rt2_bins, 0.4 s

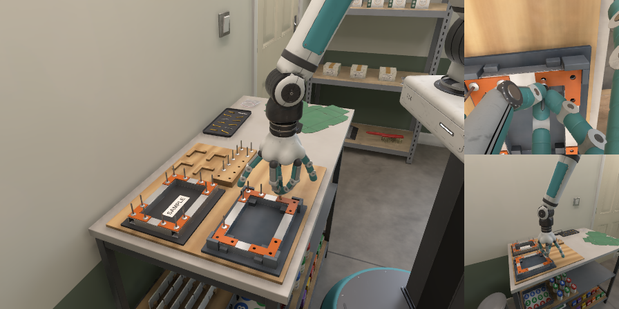R 494 94 76, 0 0 -100, -14 99 0, 0, tips 0 -6 146, 92 -29 145, 6 7 147, -5 6 147, -91 -30 144. Base. Camera 576 779 560, 4 -87 -50, -100 -3 -3

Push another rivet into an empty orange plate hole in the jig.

0 127 127 121 128 128 128 255 128 128 128 128 128 128 128 128 128 128 128 128 128 128 128 128 128 128
